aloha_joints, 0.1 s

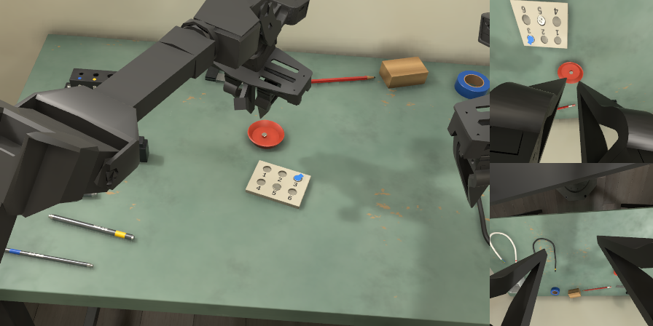R joints 62 21 63 -3 97 59, 282 -68 245, 3 -4 -100, -5 100 -4, 66. L joints 34 44 54 1 67 -3, 558 132 98, 21 -15 -97, 60 80 0, 15. Camera -39 232 667, 65 -9 -75, -9 -100 5
[0.592, 0.769, 0.934, 0.013, 1.178, -0.058, 0.23, 1.088, 0.374, 1.094, -0.047, 1.695, 1.028, 1.00]

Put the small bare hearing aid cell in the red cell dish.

[0.592, 0.740, 0.956, 0.016, 1.200, -0.058, 0.49, 1.088, 0.374, 1.094, -0.047, 1.695, 1.028, 1.00]
